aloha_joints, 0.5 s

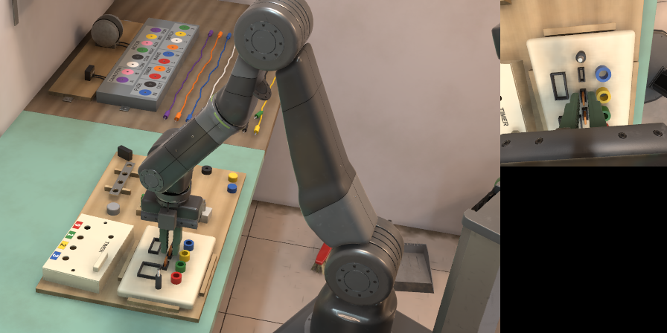R joints -21 35 107 0 38 -100, 443 79 56, 0 0 -100, -86 -51 0, 12. Torso joints 452. Base. Camera -423 990 1107, 50 -66 -56, -76 -64 8
[-0.368, 0.605, 1.875, 0.006, 0.660, -1.742, 0.11, 0.452, 0.000, 0.000, 0.000]

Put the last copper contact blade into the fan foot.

[-0.368, 0.571, 1.864, 0.009, 0.706, -1.743, 0.13, 0.452, 0.000, 0.000, 0.000]
